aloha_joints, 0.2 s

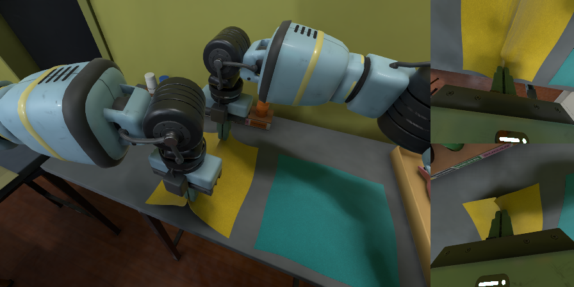R joints 123 15 -88 79 -90 92 -89, 568 -42 53, 0 0 -100, -45 -90 0, 2. L joints 123 21 -89 115 -89 91 -112, 407 36 49, 0 1 -100, -44 -90 -1, 2. Torso joints 317. Base. Head -3 49. Camera 220 -4 415, 66 -3 -75, -5 -100 0
[2.149, 0.366, -1.553, 2.009, -1.555, 1.594, -1.952, 0.02, 2.147, 0.255, -1.541, 1.379, -1.573, 1.599, -1.556, 0.02, 0.317, 0.000, 0.000, 0.000, -0.049, 0.851]

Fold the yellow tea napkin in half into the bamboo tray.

[2.178, 0.355, -1.524, 1.990, -1.506, 1.627, -1.958, 0.05, 2.175, 0.252, -1.524, 1.372, -1.550, 1.629, -1.558, 0.00, 0.317, 0.000, 0.000, 0.000, -0.049, 0.851]
